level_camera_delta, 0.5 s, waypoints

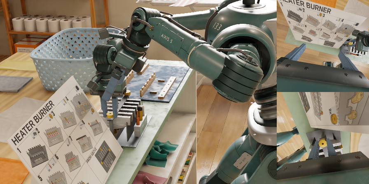R -131 677 1384, 0 100 -1, -96 1 28, 24. L -92 479 1140, -46 88 11, 25 1 97, 110. Base. Camera 792, -2 40 92, 100 5 0

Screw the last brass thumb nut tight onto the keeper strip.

R500502501501613499476 L500500500
